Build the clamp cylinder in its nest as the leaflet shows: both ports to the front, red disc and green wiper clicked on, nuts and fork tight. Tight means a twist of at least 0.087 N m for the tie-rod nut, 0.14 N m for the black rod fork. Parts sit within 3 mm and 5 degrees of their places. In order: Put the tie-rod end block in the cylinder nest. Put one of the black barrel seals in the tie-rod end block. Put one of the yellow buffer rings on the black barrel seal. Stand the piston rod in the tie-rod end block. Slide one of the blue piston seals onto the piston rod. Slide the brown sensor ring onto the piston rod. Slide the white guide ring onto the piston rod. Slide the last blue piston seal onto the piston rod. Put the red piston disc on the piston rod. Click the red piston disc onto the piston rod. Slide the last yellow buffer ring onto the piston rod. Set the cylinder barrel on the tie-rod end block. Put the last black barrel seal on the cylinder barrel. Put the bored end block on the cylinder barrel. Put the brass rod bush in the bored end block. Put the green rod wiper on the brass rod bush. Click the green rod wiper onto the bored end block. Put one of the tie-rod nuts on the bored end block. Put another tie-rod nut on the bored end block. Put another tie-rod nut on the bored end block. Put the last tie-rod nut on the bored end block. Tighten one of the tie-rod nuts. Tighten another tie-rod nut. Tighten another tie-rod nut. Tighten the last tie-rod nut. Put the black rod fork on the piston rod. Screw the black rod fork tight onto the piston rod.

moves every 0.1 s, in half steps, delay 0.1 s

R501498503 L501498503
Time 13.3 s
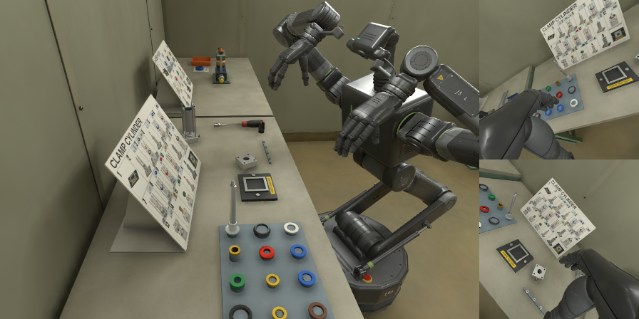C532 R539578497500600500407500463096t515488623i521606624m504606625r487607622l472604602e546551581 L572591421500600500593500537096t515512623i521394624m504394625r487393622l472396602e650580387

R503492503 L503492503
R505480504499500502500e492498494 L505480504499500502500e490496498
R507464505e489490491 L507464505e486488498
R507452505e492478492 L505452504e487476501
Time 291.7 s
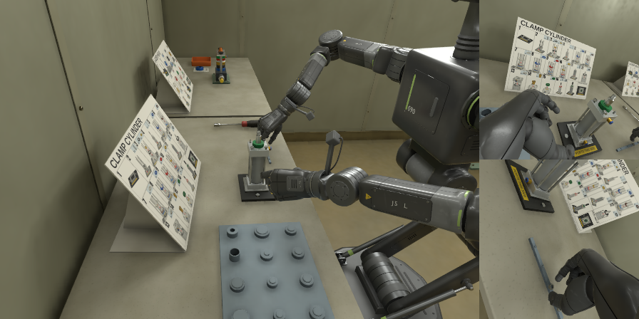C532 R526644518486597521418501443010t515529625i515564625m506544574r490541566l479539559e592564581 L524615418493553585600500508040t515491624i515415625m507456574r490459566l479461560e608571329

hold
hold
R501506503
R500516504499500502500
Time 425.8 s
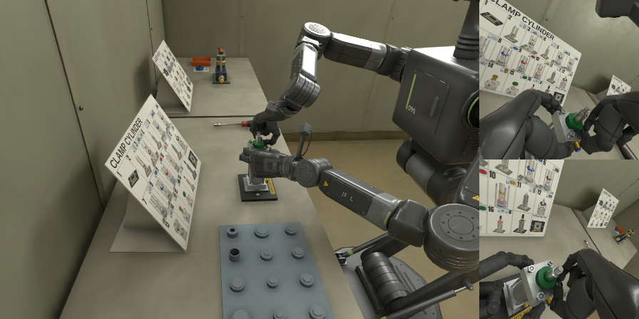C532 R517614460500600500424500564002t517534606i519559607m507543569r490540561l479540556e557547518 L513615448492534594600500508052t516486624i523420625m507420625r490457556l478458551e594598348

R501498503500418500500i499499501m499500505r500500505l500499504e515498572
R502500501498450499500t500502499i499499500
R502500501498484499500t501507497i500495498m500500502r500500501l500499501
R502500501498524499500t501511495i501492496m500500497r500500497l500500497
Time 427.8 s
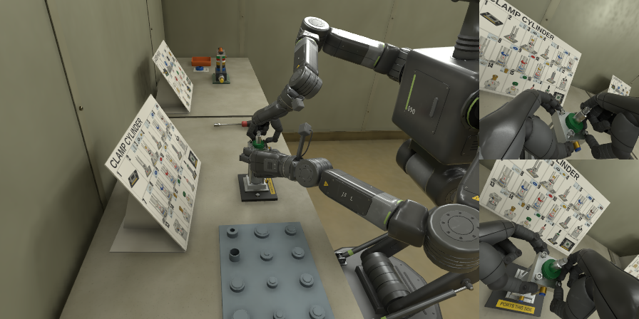C532 R517614461501600501401501512003t517534605i519559606m506543569r491540561l479540555e560546532 L513615448492534594600500508052t515486624i523420625m506420625r490457556l478458551e594598347

R502498501500500500500i501501501
R502498501
hold
Rt501499501i498499501m500500505r499500505l500499504
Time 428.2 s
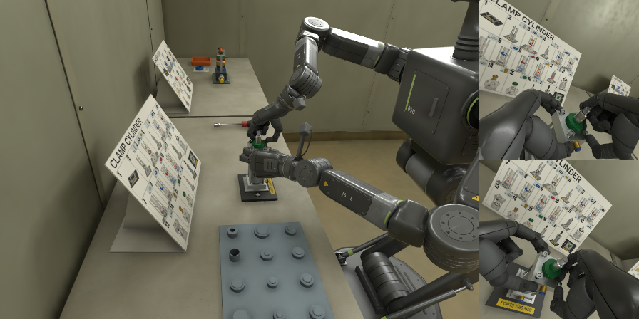C532 R517614461500600500401500511002t517534605i520560607m506543569r491540561l479540555e560546533 L513615448492534594600500508052t515486624i523420625m506420625r490457556l478458551e594598347

R503502499t501502500i498498500m500500504r499500504
R502502501500514500500t501503499i499498499m500500502r499501502l500500502
R502502501500540500500t501504499i500497499m500501498r500501498l500500498
R502502501500572500500e484500435
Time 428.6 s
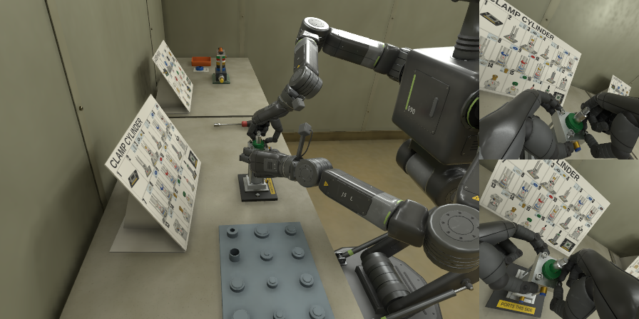C532 R517614460500600500401500517001t517535605i519558606m506543572r490540565l478540559e559546532 L513615448492534594600500508052t515486624i523420625m506420625r490457556l478458551e594598347

R503502499500600500500i500499500m500500498r500500498
R504500500502614501500t500503499i500499500
R504500500503622499500t501504499i500499500m500500499r500500499l501501499e490526400
R504500500501596498500t500502499
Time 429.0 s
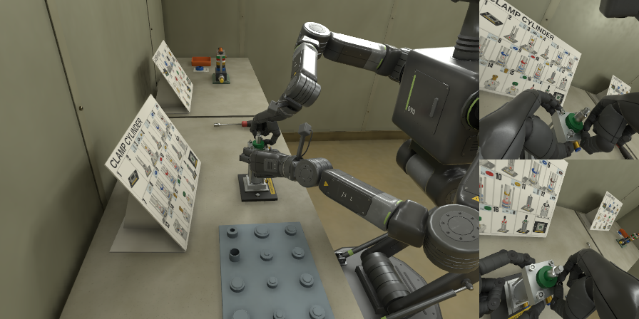C532 R517614460500600500435500576000t517536605i519558606m506543570r490541562l478539556e557548517 L513615448492534594600500508052t515486624i523420625m506420625r490457556l478458551e594598348

R504500500500554500500t500499500i500499500m500500501r500500501l500500501
R503502503500494500500t500498500i500500499m500500501r500500501l500499501
R502500505500436500500t500498501i500501500
R500500504500398500500t500499500i500501500e506474577
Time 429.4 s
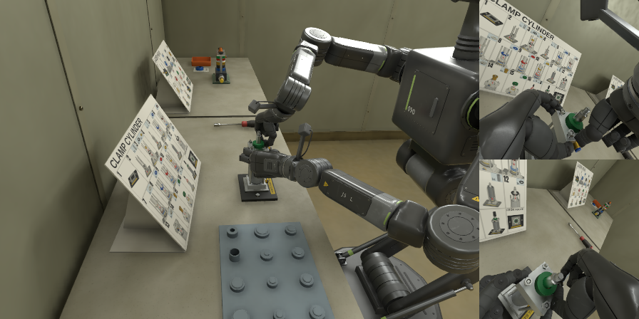C532 R517614460500600500454500589001t517535605i519558606m506543571r490541563l478539557e556551508 L513615448492534594600500508052t515486624i523420625m506419625r490457556l478458551e594598347

R500500504500382500500 Lt502463490
R500500504500390500500t500499500e515484593
R500500504500404500500
R501500503500434500500t500499501i499500502m500500504r500500503l500500503
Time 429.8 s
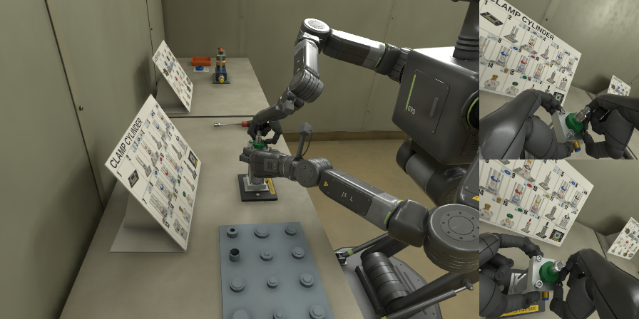C532 R517614460500600500405500533002t517534605i519558606m506544571r490541563l478539557e558546525 L513615448492534594600500508052t515486624i523420625m506419625r490457556l478458551e594597347

R501500503500466500500t501504499i500499500m500500503r500500502l500500502
R502500501498504499500t501508497i501495498m500500499r500500499l501501499
R503502499498540499500t501512495i501492496m500500497r500500497e491500466
R503500499500572500500m500500497
